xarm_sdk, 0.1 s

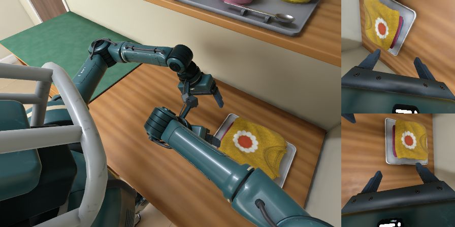R 402 48 992, 59 -8 -80, 51 -73 45, 93. L 505 161 995, 40 -32 -86, -48 73 -49, 92. Base. Camera 197 -136 1492, 28 52 -81, 88 -48 -1
right.set_servo_cartesian([402.3, 47.8, 992.3, 150.8, -23.0, 47.0])
right.set_gripper_position(715)
left.set_servo_cartesian([504.8, 161.1, 994.7, -150.6, 8.0, -142.5])
left.set_gripper_position(713)
base.move(0.0, 0.0, 0.0)

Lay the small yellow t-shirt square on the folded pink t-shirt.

right.set_servo_cartesian([379.1, 44.9, 994.2, 150.4, -24.0, 50.2])
right.set_gripper_position(761)
left.set_servo_cartesian([476.4, 171.6, 996.6, -149.5, 7.8, -140.4])
left.set_gripper_position(767)
